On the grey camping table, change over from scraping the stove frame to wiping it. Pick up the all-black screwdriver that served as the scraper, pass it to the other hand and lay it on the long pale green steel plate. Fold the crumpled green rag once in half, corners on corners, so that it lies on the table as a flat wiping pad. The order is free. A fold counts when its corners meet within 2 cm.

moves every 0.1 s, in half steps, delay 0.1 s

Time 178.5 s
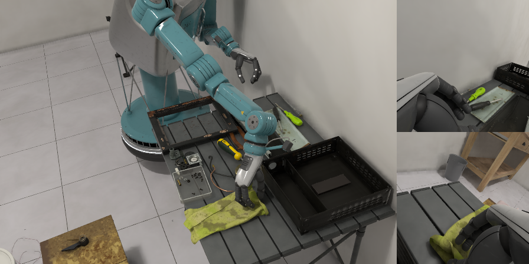C538 R517718445521597486424507435025t515527624i521567625m504567625e487659530 L525701581493561421401505513020t515471624i521436625m504436625e489697690

hold
hold
Rt500505500i500496500m500495500
hold
Rt500505500i500495500m500495500
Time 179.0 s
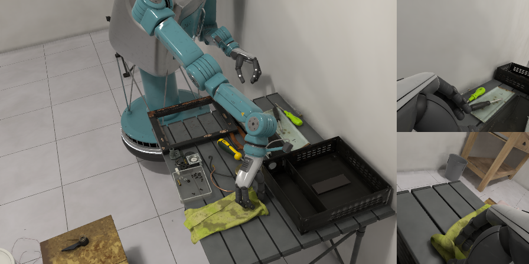C538 R517719445521597486424507435023t515528624i521566625m504566625e487658529 L525701581493561421401505513020t515471624i521436625m504436625e489697690

Rt500504500i500495500m500495500
Rt500504500i500495500m500495500
Rt500504500i500495500m500494500
Rt500504500i500495500m500494500
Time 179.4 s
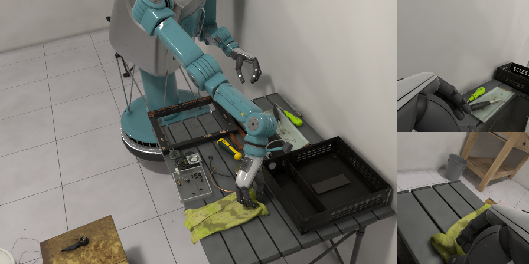C538 R517719445521597486424507435010t515534624i521559625m504559626e487658529 L525701581493561421401505513020t515471624i521436625m504436625e489697690

Rt500505500i500495500m500494500
Rt500505500i500495500m500494500
Rt500505500i500494500m500494500
Rt500506500i500494499m500494499
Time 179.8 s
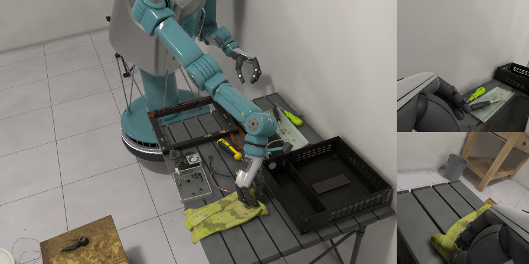C538 R517719445521597486424507435000t515538625i521554626m504552626e487658529 L525701581493561421401505513020t515471624i521436625m504436625e489697690

Rm500497499
Rt501518494i499489496m500493496
Rt503531486i497480491m501488493
Rt505540478i496473486m502484491
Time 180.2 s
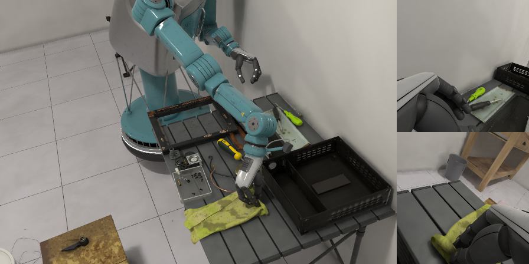C538 R517719445521597486424507435000t515539626i522552626m504550627e487658529 L525701581493561421401505513020t515471624i521436625m504436625e489697690

hold
Ri496475487
Rt505539479
Rm503486492
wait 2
R502494500
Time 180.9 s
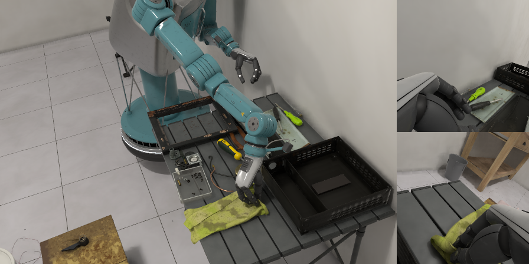C538 R517719445521597486424507435000t515540625i521551626m503549626e487658529 L525701581493561421401505513020t515471624i521436625m504436625e489697690

R504488498
R510478495
R513470493
R517466493500496500500
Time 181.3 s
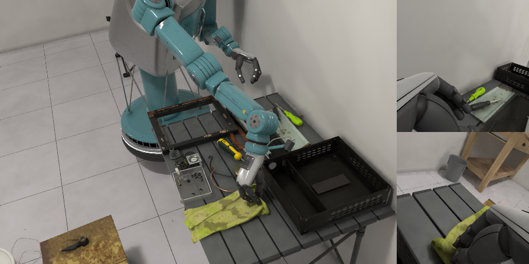C538 R519716444521597486424507435000t515540625i521551626m503549626e487657529 L525701581493561421401505513020t515471624i521436625m504436625e489697690

R517468491498490498500
R521472488498486496500
R521476488498484496500
R517480489498486498500
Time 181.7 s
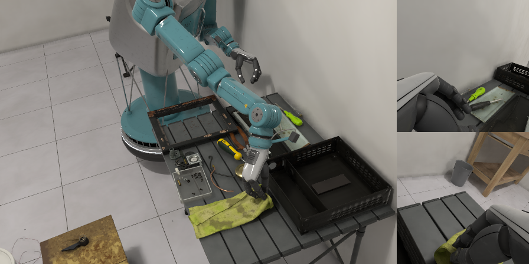C538 R523709442523596486429507430000t515540625i521551626m503549626e489654528 L525701581493561421401505513020t515471624i521436625m504436625e489697690

R511486491498490498500
hold
hold
hold
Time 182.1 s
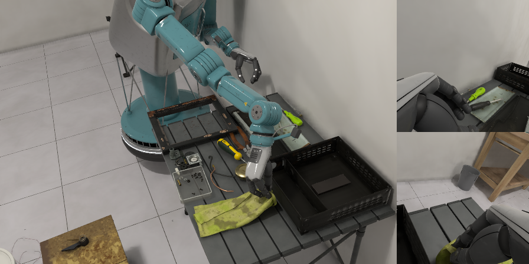C538 R525707441525596487433507426000t515540625i521551626m503549626e489653527 L525701581493561421401505513020t515471624i521436625m504436625e489697690

hold
R502498498498494502500
R501496494498486504500
R501492490499476508500
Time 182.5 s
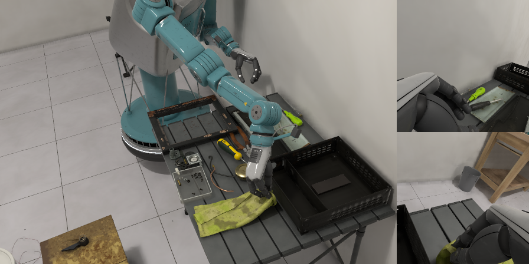C538 R525706440524596487437505423000t515540625i521551626m503549626e489654527 L525701581493561421401505513020t515471624i521436625m504436625e489697690

R501490486497470512500
R503488484497466512500
R502488482497464512500
R502488482495464512500
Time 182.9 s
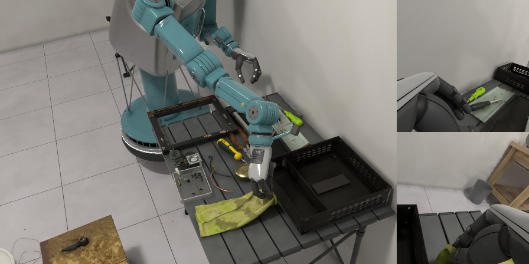C538 R525704437519598490454500411000t515540625i521551626m503549626e488654527 L525701581493561421401505513020t515471624i521436625m504436625e489697690

R503488484495464514500
R503488484497464514500
R503488484497464512500
R503488484497464512500
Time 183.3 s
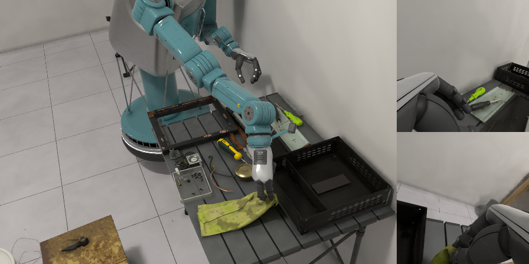C538 R525702434511599491479494403000t515540625i521551626m503548626e486653525 L525701581493561421401505513020t515471624i521436625m504436625e489697690

R503490486497466512500
R503490488497474508500
R501494492499482506500
R502498496498490502500
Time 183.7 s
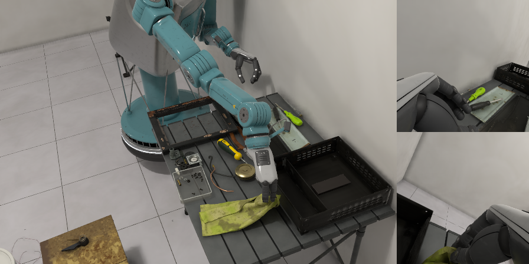C538 R525700431505599491502491400000t515540625i521551626m503548626e484651522 L525701581493561421401505513020t515471624i521436625m504436625e489697690

hold
hold
R500498500500500500500
hold
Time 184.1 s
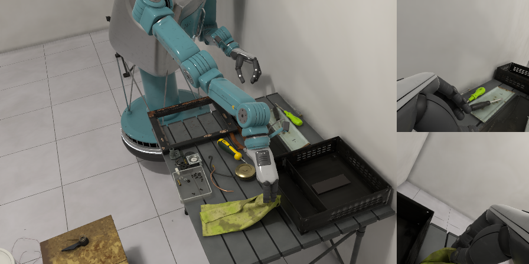C538 R526700431505599490504490401000t515540625i521551626m503548626e484651522 L525701581493561421401505513020t515471624i521436625m504436625e489697690

R500500500
hold
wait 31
R502504498498498500500
R501510494494494499500
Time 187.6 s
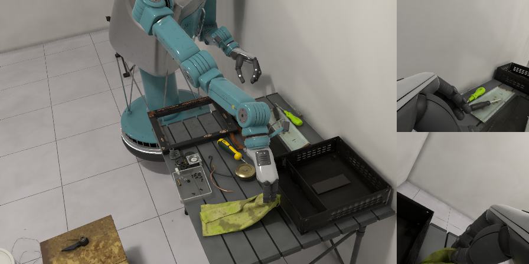C538 R526700431505599490504490401000t515540625i521551626m503548626e484651522 L525701581493561421401505513020t515471624i521436625m504436625e489697690

R503518490490490497500
R503522488486486495500
R503526488484484495500
R505528488483486493500
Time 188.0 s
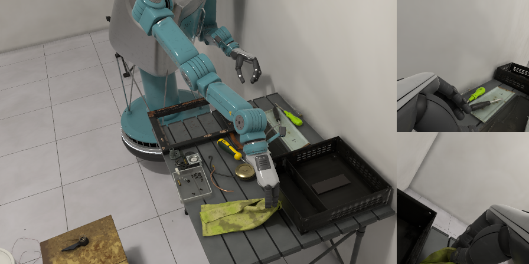C538 R526703428508598483511482402000t515540625i521551626m503548626e482654523 L525701581493561421401505513020t515471624i521436625m504436625e489697690

R505528490483486493500
R505528494481486494500
R508524497477486494500
R512524503475488492500
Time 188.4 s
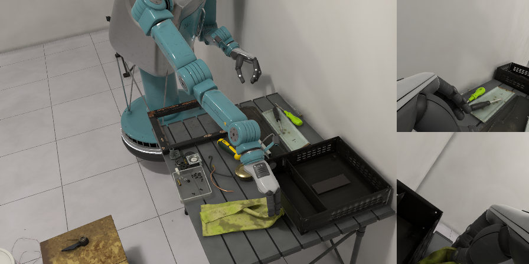C538 R528709426515595471520469407000t515540625i521551626m503548626e479659524 L525701581493561421401505513020t515471624i521436625m504436625e489697690

R512526505475488492500
R511526507477490494500
R508520505484492495500
R506512505488494495500i497474486
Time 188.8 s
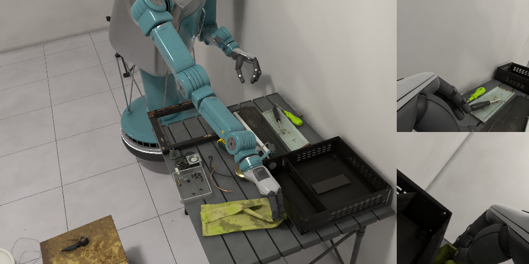C538 R530714427522588458525453415000t515540625i521551626m503548626e477665527 L525701581493561421401505513020t515471624i521436625m504436625e489697690

R504504502
hold
R500500500
hold
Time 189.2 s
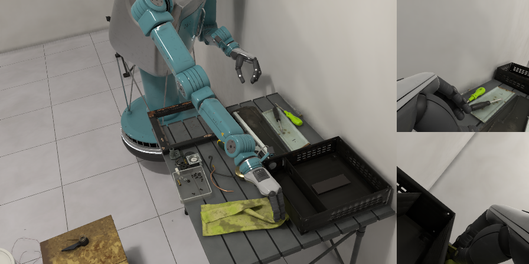C538 R531715427524586454526449418000t515540625i521551626m503548626e477666528 L525701581493561421401505513020t515471624i521436625m504436625e489697690

hold
R502500500
R504500500t503529486i498482491m502493494
R506500501t501508495i499499498m501506499
Rt500491499i500513500m501513500
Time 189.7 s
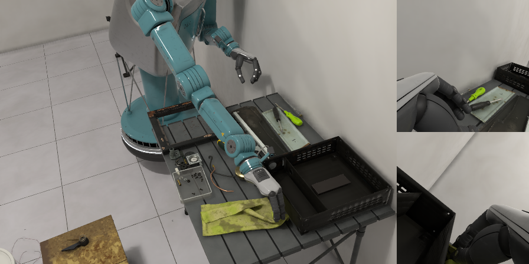C538 R531715427524586455526449418000t515540625i521551626m504549626e477666528 L525701581493561421401505513020t515471624i521436625m504436625e489697690

R504498502t500487500i500514500m500514500
R504496502t500485501i500513500m500512500
R502488502502500502500t500493501i500505500m500506500
R500478504508502503500i500500499m500502500
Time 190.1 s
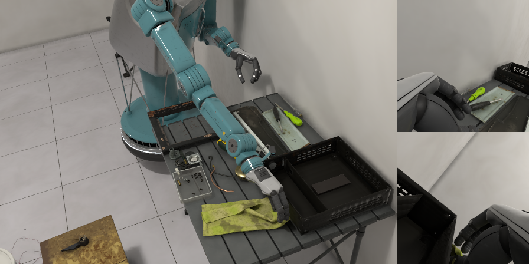C538 R532714427524586454526449418020t515530624i521565626m504564625e478666528 L525701581493561421401505513020t515471624i521436625m504436625e489697690

R502462506515504507500t500501500i500499500
R501450510519504508500i500499500
R486456521523506510500
R465470537527508512500
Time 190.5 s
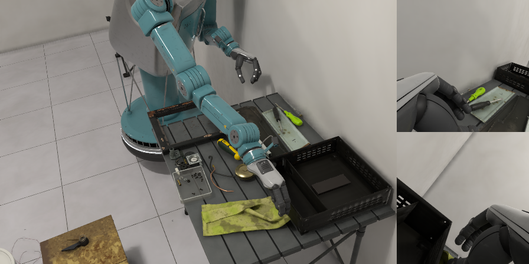C538 R532706429519591464526460412023t515528625i521566625m504566625e477668529 L525701581493561421401505513020t515471624i521436625m504436625e489697690

R442488551531510513500
R427500558533512513500e484536529
R419508561533512515500e484532527
R421508559531512515500
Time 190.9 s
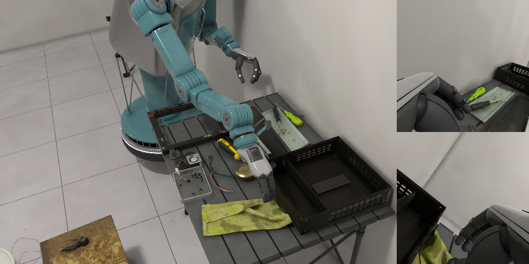C538 R521704439510598481523479405023t515528625i521565625m504566625e475673533 L525701581493561421401505513020t515471624i521436625m504436625e489697690

R438506547525510512500
R457506532519508508500
R477504516
R490502505
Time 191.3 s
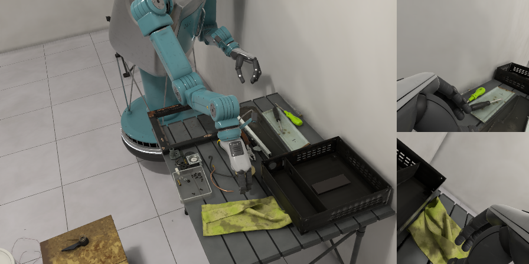C538 R508705450501600498517498402023t515528625i521565625m504566625e472678537 L525701581492561421401505513020t515471624i521436625m504436625e489697690

hold
hold
hold
R485502493500502502500
R467504487500504502500
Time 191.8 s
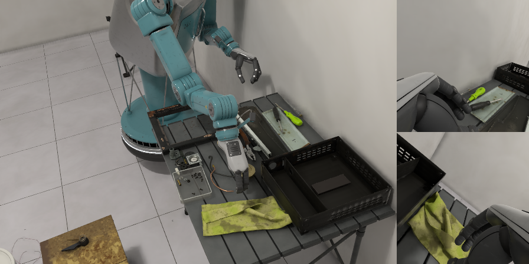C538 R507706451500600500516500401023t515528625i521565625m504566625e472678537 L525701581493561421401505513020t515471624i521436625m504436625e489697690

R440508477500506500500
R419510469500508500500
R409512466500510500500
R407512466500510500500
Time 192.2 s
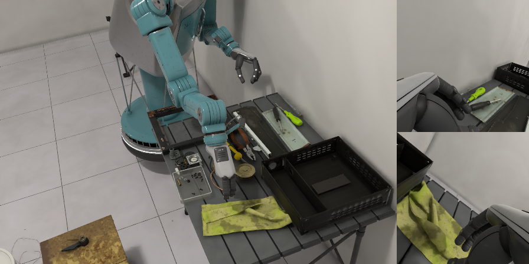C538 R496707446500600500512500401023t515528625i521565625m504566625e466679535 L525701581492561421401505513020t515471624i521436625m504436625e489697690

R407512464500508500500
R411512465500508500500
R430510474500506500500
R452506484500504500500
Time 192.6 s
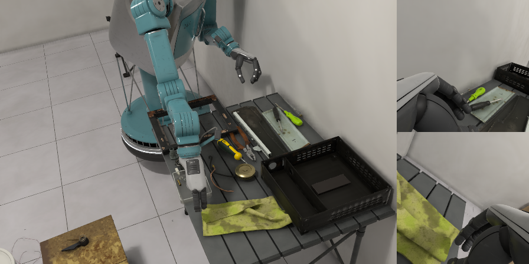C538 R476710439500600500506500400023t515528625i521565625m504566625e457678531 L525701581492561421401505513020t515471624i521436625m504436625e489697690

R475502492
hold
hold
hold
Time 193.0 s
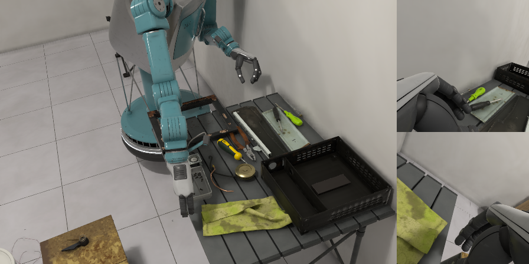C538 R470710437500600500504500400023t515528625i521565625m504566625e454678530 L525701581493561421401505513020t515471624i521436625m504436625e489697690

R506500501t500495500i500505500m500505500
R510500501502498500500t500489500i500511500m500511500
R518500502506496501500t500484500i500515500m500515500
R522498504510494501500t500483500i500517500m500517500
R526496504512492501500t500482500i500517500m500517500
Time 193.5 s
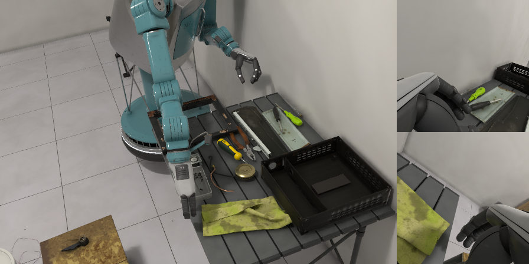C538 R472710437500600502506502400043t515518625i521576626m504576626e455677529 L525701581493561421401505513020t515471624i521436625m504436625e489697690

R526498504512490501500t500487500i500513500m500513500
R526498504510490501500
R526498504510492501500
R526498504512492501500
